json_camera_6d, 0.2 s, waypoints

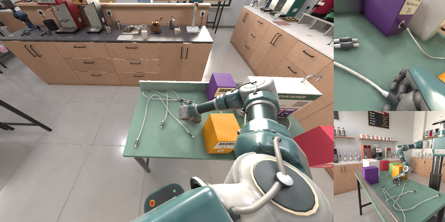R 181 63 813, -6 47 88, 94 -26 21, 16, tips 17 25 106, 17 68 107, 6 44 74, -10 41 65, -21 39 58. Base. Camera 686, 0 -61 -80
{"arm": {"position": [0.181, 0.063, 0.813], "rotation": [-0.330, -0.844, 0.423, 0.942, -0.265, 0.207], "gripper": 0.016, "thumb": [0.017, 0.025, 0.106], "index": [0.017, 0.068, 0.107], "middle": [0.006, 0.044, 0.074], "ring": [-0.010, 0.041, 0.065], "little": [-0.021, 0.039, 0.058]}, "base": [0.000, 0.000, 0.000]}

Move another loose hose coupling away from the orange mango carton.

{"arm": {"position": [0.181, 0.058, 0.808], "rotation": [-0.330, -0.844, 0.423, 0.942, -0.265, 0.206], "gripper": 0.013, "thumb": [0.017, 0.027, 0.106], "index": [0.017, 0.067, 0.107], "middle": [0.006, 0.044, 0.074], "ring": [-0.010, 0.041, 0.066], "little": [-0.021, 0.039, 0.059]}, "base": [0.000, 0.000, 0.000]}
